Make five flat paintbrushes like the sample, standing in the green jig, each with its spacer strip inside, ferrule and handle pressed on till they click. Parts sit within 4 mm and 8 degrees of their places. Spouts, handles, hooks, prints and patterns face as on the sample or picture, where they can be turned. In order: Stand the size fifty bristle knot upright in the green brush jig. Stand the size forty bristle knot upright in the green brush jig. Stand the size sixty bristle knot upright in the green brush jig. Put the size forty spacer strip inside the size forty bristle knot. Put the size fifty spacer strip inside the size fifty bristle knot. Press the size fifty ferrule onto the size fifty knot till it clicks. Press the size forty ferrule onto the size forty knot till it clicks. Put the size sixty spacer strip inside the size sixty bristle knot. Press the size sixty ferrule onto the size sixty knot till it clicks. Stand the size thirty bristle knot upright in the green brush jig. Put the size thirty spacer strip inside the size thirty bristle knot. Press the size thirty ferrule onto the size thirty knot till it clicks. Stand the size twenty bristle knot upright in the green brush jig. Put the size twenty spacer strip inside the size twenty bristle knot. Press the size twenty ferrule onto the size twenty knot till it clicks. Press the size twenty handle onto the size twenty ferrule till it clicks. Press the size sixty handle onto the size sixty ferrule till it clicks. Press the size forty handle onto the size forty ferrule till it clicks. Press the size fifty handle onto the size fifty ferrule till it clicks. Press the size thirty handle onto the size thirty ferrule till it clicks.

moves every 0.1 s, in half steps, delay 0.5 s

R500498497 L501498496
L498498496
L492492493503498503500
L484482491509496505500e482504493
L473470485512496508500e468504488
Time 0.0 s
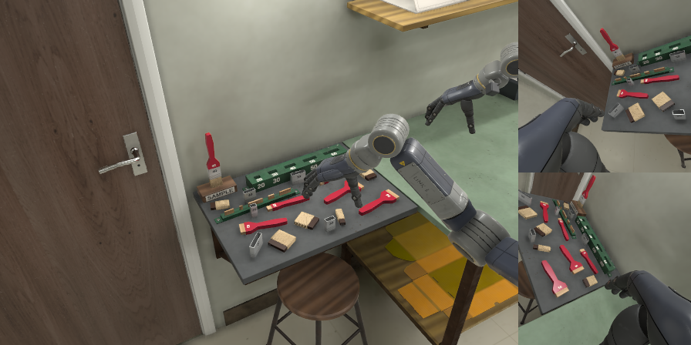C536 R622670525500600500414500551096t515488623i521606624m504606625r487607622l472604602e704668507 L532670455500600500586500449096t515512623i521394624m504394625r487393622l472396602e603673418

R501498496 L463460479516494512500e459506483
L457450473519494514500e451508477
L454442471521494518500e442510469
L455436467524494521500e436512461
L458432463524496521500e433514453
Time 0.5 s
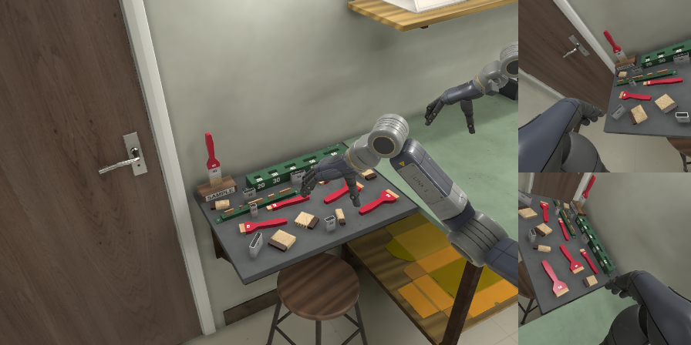C536 R622670525500600500414500551096t515488623i521606624m504606625r487607622l472604602e704668507 L530668454498600502587503450096t515512623i521394624m504394625r487393622l472396602e601673418

L464430462523500522500e429510444
L474434462522502524500e429510436
L483442462516504524500e430516424
L487460460506504526500e435516416
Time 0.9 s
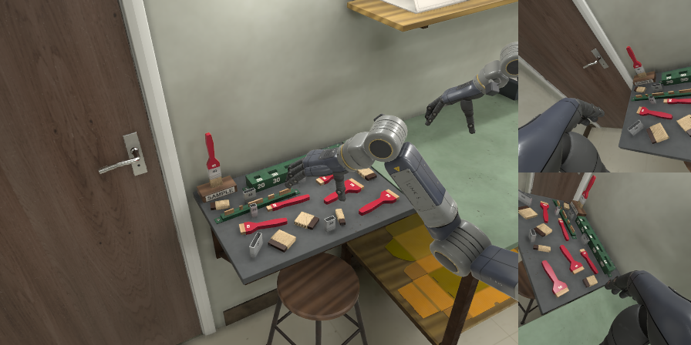C536 R622670525500600500414500551096t515488623i521606624m504606625r487607622l472604602e704668507 L520657450487598516587519455096t515512623i521394624m504394625r487393622l472396602e590675412

L490478460496502529500e444518409
L497496463492502525500e450516404
L503516469487504521500e459514404
L507534474484508515500e468514402
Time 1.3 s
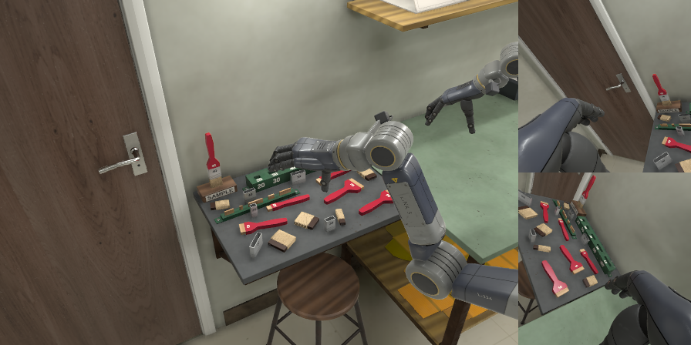C536 R622670525500600500414500551096t515488623i521606624m504606625r487607622l472604602e704668507 L511642443470590532583541462096t515512623i521394624m504394625r487393622l472396602e574677400

L511552475482510508500e477512401
L514564475482510503500e484510405
L515576476483510498500e493510410
L520580477484510494500e501510416
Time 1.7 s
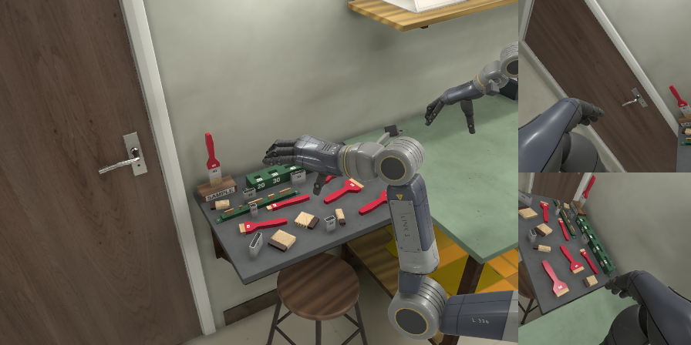C536 R622670525500600500414500551096t515488623i521606624m504606625r487607622l472604602e704668507 L508636435453582532571557459096t515512623i521394624m504394625r487393622l472396602e561681380

L522580474485510490500e504508425
L524578476486508488500e508506433
L524572476489508488500e510504443
L522562477489506488500e510504451
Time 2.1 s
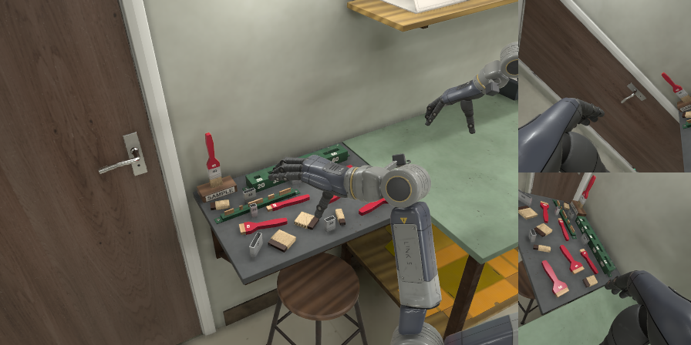C536 R622670525500600500414500551096t515488623i521606624m504606625r487607622l472604602e704668507 L510647430448582524564556447096t515512623i521394624m504394625r487393622l472396602e556684358

L520552480491504489500e509502465
L516538485495504490500e508502472
L512522489e506502484
L505508494500500497500e502500494
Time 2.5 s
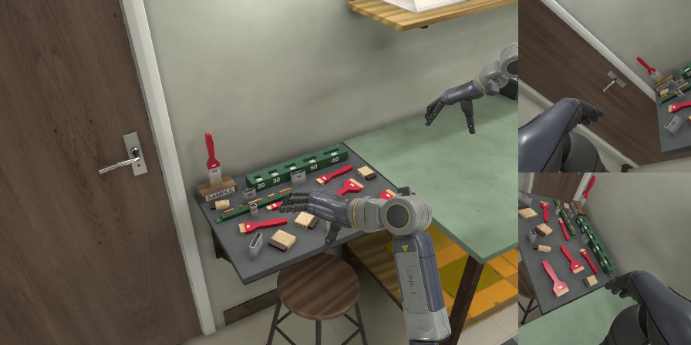C536 R622670525500600500414500551096t515488623i521606624m504606625r487607622l472604602e704668507 L515666424454587517563545437096t515512623i521394624m504394625r487393622l472396602e557686341

L503502497498500499500
hold
hold
hold
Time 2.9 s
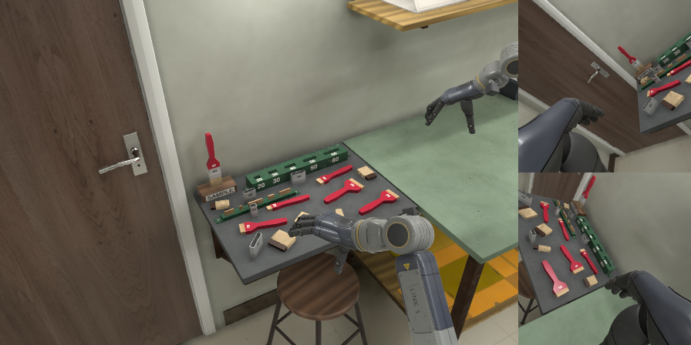C536 R622670525500600500414500551096t515488623i521606624m504606625r487607622l472604602e704668507 L519678420462592513563536432096t515512623i521394624m504394625r487393622l472396602e559687332

L500498497
hold
L501496496
hold
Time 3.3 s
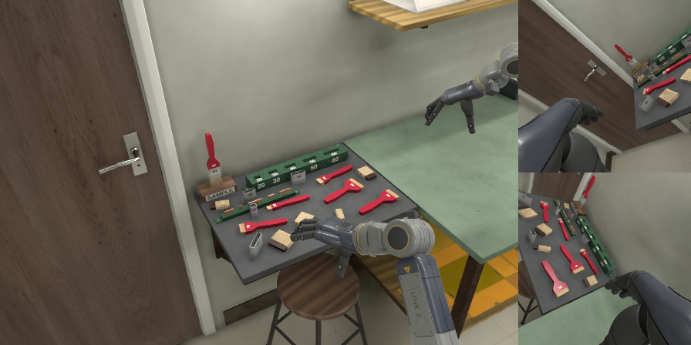C536 R622670525500600500414500551096t515488623i521606624m504606625r487607622l472604602e704668507 L520680420463592513564535431096t515512623i521394624m504394625r487393622l472396602e559686331

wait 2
B503502500
B512509500
B523519499
B533528499
B540533500
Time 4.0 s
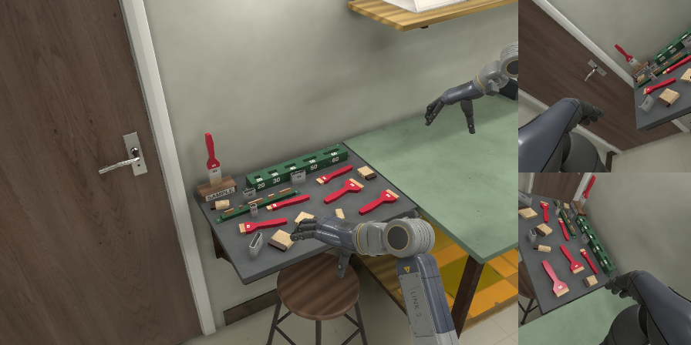C536 R622670525500600500414500551096t515488623i521606624m504606625r487607622l472604602e704668507 L520679419463592513564535431096t515512623i521394624m504394625r487393622l472396602e559686331

B543535500
B541534499
B535529499
B526521499
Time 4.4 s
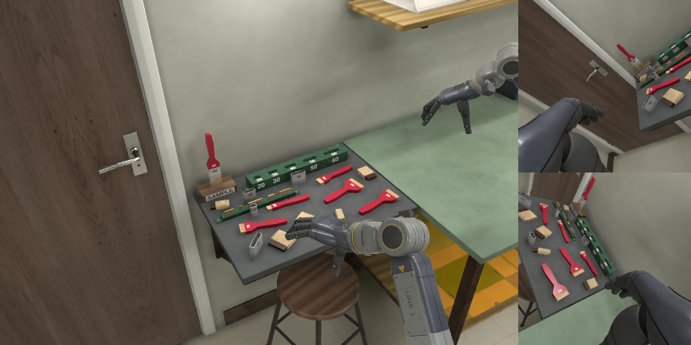C536 R617670524499600500414500551096t515488623i521606624m504606625r487607622l472604602e698668506 L515678419462592513563535431096t515512623i521394624m504394625r487393622l472396602e553686330

B514511500
B506503500
L510494501 B508501500
B519504500
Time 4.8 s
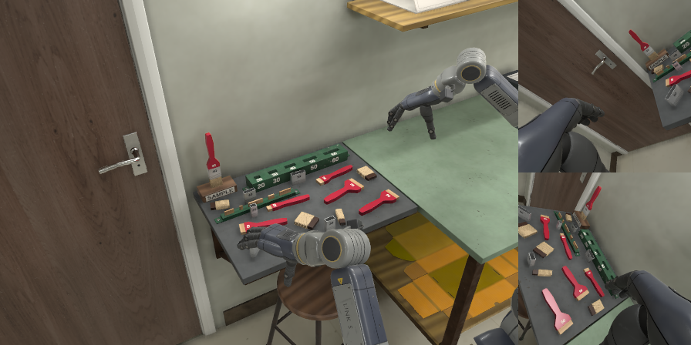C536 R591670520501600500414500551096t515488623i521606624m504606625r487607622l472604602e674668503 L489680415464592513564535431096t515512623i521394624m504394625r487393622l472396602e529686326

B530507500
B540509499
B547511499
B551511500
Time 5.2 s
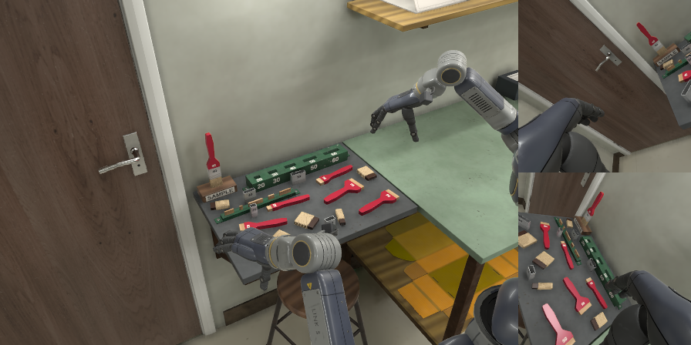C536 R582669519500600500414500551096t515488623i521606624m504606625r487607622l472604602e665668501 L480679414464592513563535431096t515512623i521394624m504394625r487393622l472396602e519686325

B551511500
B549511499
B546510499
B541509500
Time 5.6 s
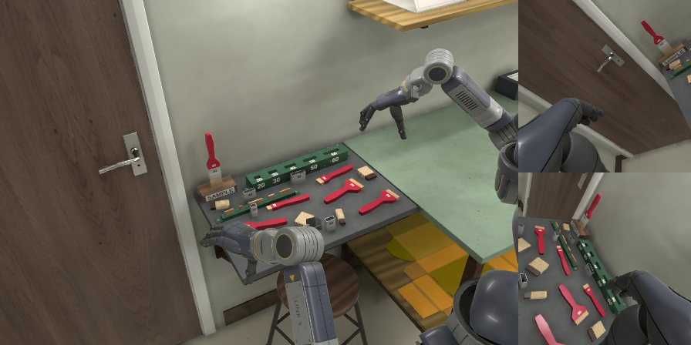C536 R571670523500600500414500552096t515488623i521606624m504606625r487607622l472604602e653668506 L469679418463592513563535431096t515512623i521394624m504394625r487393622l472396602e508686330

B533507500
B523505500
B513503500
hold
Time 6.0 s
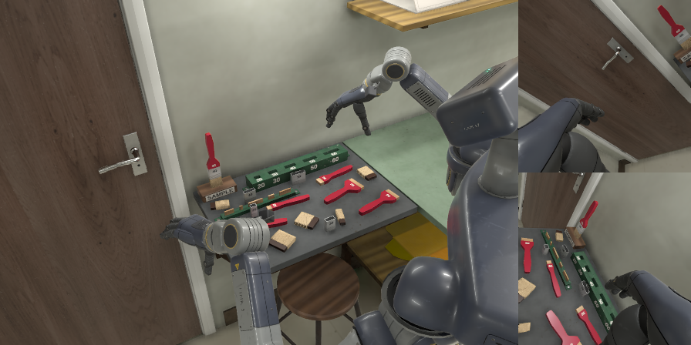C536 R549670531500600500414500552096t515488623i521606624m504606625r487607622l472604602e631668513 L446679426463592513563535431096t515512623i521394624m504394625r487393622l472396602e485686337

hold
hold
hold
hold
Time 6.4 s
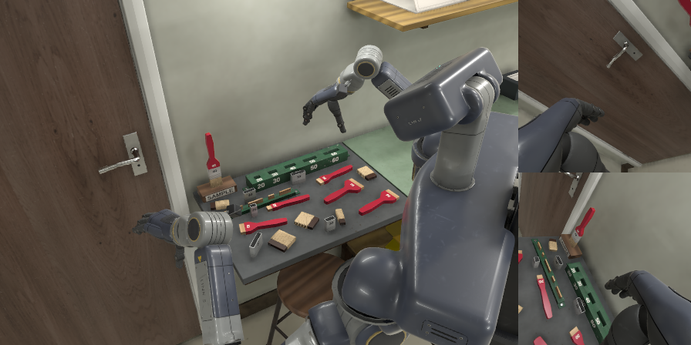C536 R534670536500600500414500552096t515488623i521606624m504606625r487607622l472604602e617668518 L431680431464592513563535431096t515512623i521394624m504394625r487393622l472396602e471686342

hold
hold
hold
hold
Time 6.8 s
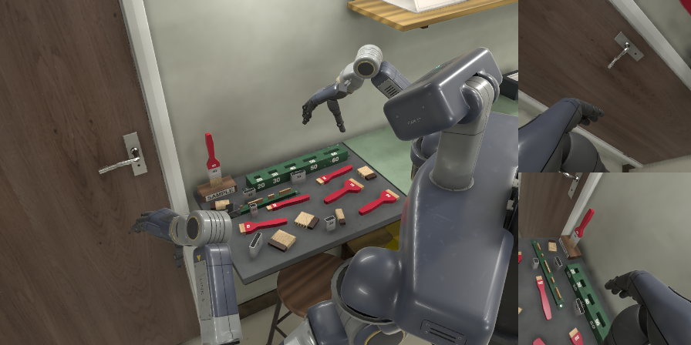C536 R534669536500600500414500552096t515488623i521606624m504606625r487607622l472604602e616668518 L432679431463592513563535431096t515512623i521394624m504394625r487393622l472396602e470686342

hold
Rm500499500
Ri498500500m500488501r500494501l500499500
Ri496500500m500457488r500467498l502482507
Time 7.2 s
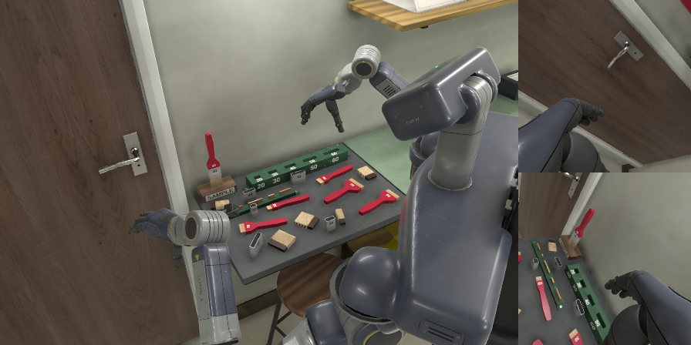C536 R533670536500600500414500552096t515488623i521606624m504606625r487607622l472604602e616668518 L431679432463592513563535431096t515512623i521394624m504394625r487393622l472396602e470686343

Ri495500500m502443464r502439474l505451500
Rm502458455r502446453l507438474
Ri498500500m502482467r504472453l505458452
Rl503486463
Rm500498493r500499492l500502483
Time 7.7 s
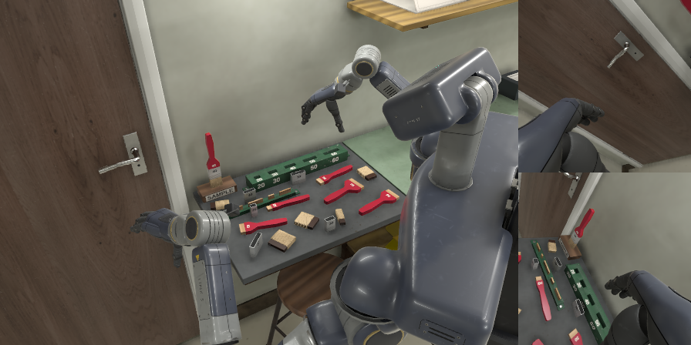C536 R534670536500600500414500552096t515488623i521606624m504603626r487605622l472604602e616668518 L431679432463592513563535431096t515512623i521394624m504394625r487393622l472396602e470686343

Rr500500498l500501496
R500498494500498500500t500507501i500493501m500500497r500501496l501500496
R499496486502492501500t500512501i500489501
R494496474504484501500t500513501i500487501
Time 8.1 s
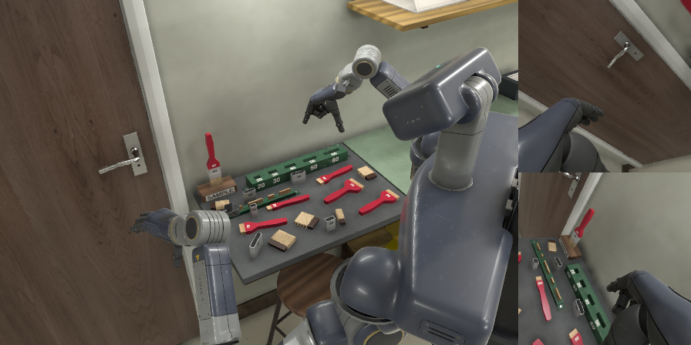C536 R534670536500600500414500552072t515488623i516604624m506545582r490540578l478538579e616668518 L431679432463592513563535431096t515512623i521394624m504394625r487393622l472396602e470686343

R491498458507476501500t500512500i500487500r500500499
R489502448509468502500t500505501i500494501
R487510444507464504500t500516500i500484500m500500498r500500498l500501499
R486520446506464502500t500502500i500497500m501500500r500500499l500500501
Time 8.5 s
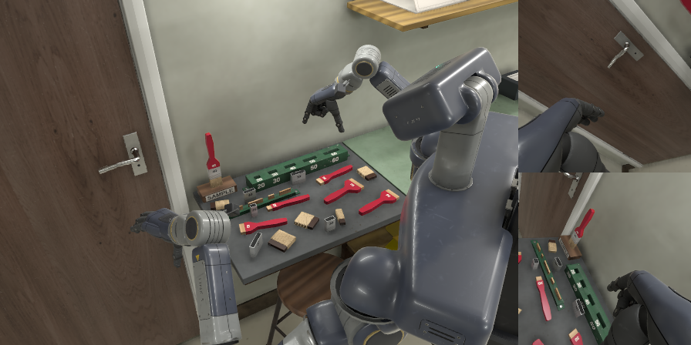C536 R533670536500600500414500551069t515490624i515603624m506543575r490540569l478539561e616668518 L431679432463592513563535431096t515512623i521394624m504394625r487393622l472396602e470686343

R488528450507464501500t501512499i501488499m500500498r500500498l500500499e497526492
R491534452509464502500t500497500i500506500m500500501r500500501l500500501e500532487
R492538457509464502500e500540484
R491544461509464502500t499494500e500544482
